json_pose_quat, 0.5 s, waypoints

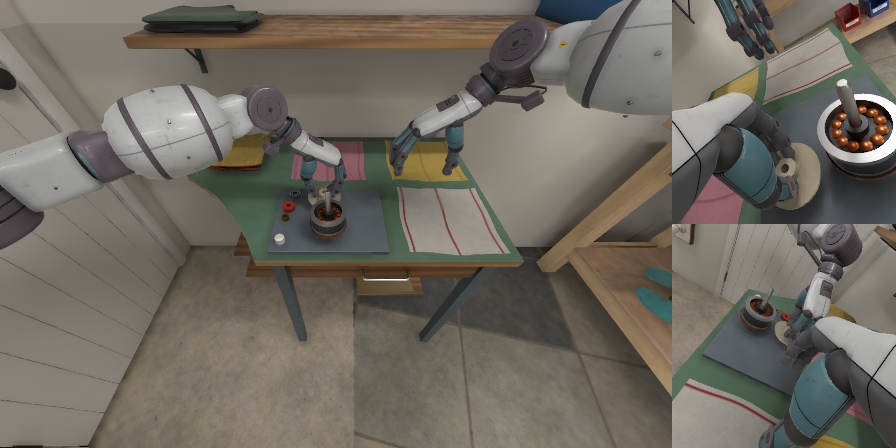R 745 -208 896, -1 0 -100, 9 100 0, 96, tips 21 -1 153, 34 116 155, 9 116 155. L 767 33 806, 0 1 -100, -25 97 1, 23, tips 22 -35 153, 34 -79 155, 9 -78 155. Base. Head 0 48. Camera 254 0 1237, 67 0 -74, 0 -100 0
{"right": {"position": [0.745, -0.208, 0.896], "rotation": [0.004, -0.045, -0.999, 0.002], "gripper": 0.096, "thumb": [0.021, -0.001, 0.153], "index": [0.034, 0.116, 0.155], "middle": [0.009, 0.116, 0.155]}, "left": {"position": [0.767, 0.033, 0.806], "rotation": [0.001, 0.126, -0.992, -0.003], "gripper": 0.023, "thumb": [0.022, -0.035, 0.153], "index": [0.034, -0.079, 0.155], "middle": [0.009, -0.078, 0.155]}, "base": [0.000, 0.000, 0.000], "head": [0.001, 0.838]}

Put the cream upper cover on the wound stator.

{"right": {"middle": [0.009, 0.117, 0.155]}, "left": {"position": [0.741, 0.031, 0.927], "rotation": [-0.001, 0.137, -0.991, -0.003], "gripper": 0.009, "thumb": [0.023, -0.043, 0.152], "index": [0.033, -0.073, 0.154], "middle": [0.009, -0.075, 0.154]}, "head": [-0.001, 0.838]}
